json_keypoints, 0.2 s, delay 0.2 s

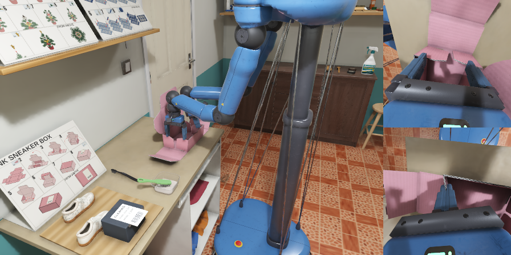R 434 -102 74, -25 -11 -96, -31 95 -3, 2. L 482 92 94, -2 0 -100, 100 -1 -2, 94. Base. Camera -153 1226 807, 38 -80 -46, -91 -41 -3
{"right": {"points": [464.3, -88.1, 189.9, 437.9, -112.1, 74.9, 431.1, -91.3, 74.1]}, "left": {"points": [484.0, 91.9, 214.0, 539.0, 91.6, 93.0, 425.0, 93.0, 95.0]}, "base": [0.0, 0.0, 0.000]}

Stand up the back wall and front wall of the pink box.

{"right": {"points": [463.7, -88.5, 185.9, 441.6, -123.8, 71.0, 427.9, -80.0, 69.4]}, "left": {"points": [483.3, 92.2, 209.8, 538.2, 91.8, 88.8, 424.2, 93.0, 90.8]}, "base": [-0.1, 0.0, 0.000]}
